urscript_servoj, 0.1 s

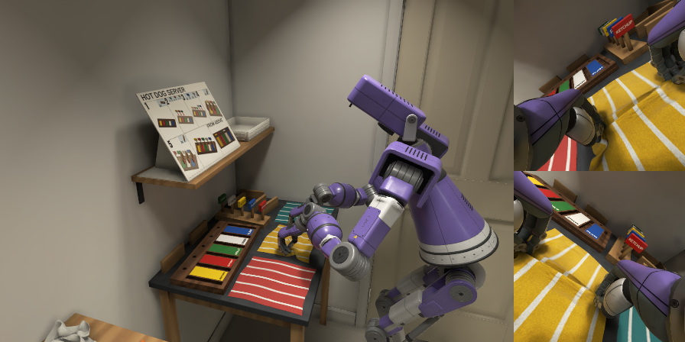R joints 55 12 -52 101 5 -81 43, 496 29 15, 1 0 -100, 98 20 1, 0, tips 17 48 120, 19 63 125, 3 58 126, -12 54 122. L joints 44 45 -43 120 12 -80 63, 464 194 15, 1 0 -100, -98 -20 -1, 0, tips 16 -51 118, 21 -55 126, 5 -37 120, -12 -47 122. Torso joints 424. Base. Camera -46 1255 792, 49 -80 -34, -86 -52 -2
servoj([0.9660, 0.2091, -0.9143, 1.7641, 0.0847, -1.4158, 0.7544]) # right
rq_move(255) # right
set_thumb([0.017, 0.048, 0.120]) # right
set_index([0.019, 0.063, 0.125]) # right
set_middle([0.003, 0.058, 0.126]) # right
set_ring([-0.012, 0.054, 0.122]) # right
servoj([0.7749, 0.7810, -0.7451, 2.0945, 0.2017, -1.4000, 1.1049]) # left
rq_move(255) # left
set_thumb([0.016, -0.051, 0.118]) # left
set_index([0.021, -0.055, 0.126]) # left
set_middle([0.005, -0.037, 0.120]) # left
set_ring([-0.012, -0.047, 0.122]) # left
set_torso([0.424])
set_base([0.000, 0.000, 0.0000])

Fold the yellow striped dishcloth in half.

servoj([0.9633, 0.2100, -0.9141, 1.7579, 0.0876, -1.4144, 0.7550]) # right
set_thumb([0.020, 0.072, 0.105]) # right
set_index([0.020, 0.041, 0.116]) # right
set_middle([0.005, 0.043, 0.119]) # right
set_ring([-0.012, 0.053, 0.122]) # right
servoj([0.7741, 0.7783, -0.7489, 2.0874, 0.2032, -1.3997, 1.1029]) # left
set_thumb([0.020, -0.072, 0.105]) # left
set_index([0.019, -0.029, 0.113]) # left
set_middle([0.005, -0.036, 0.118]) # left
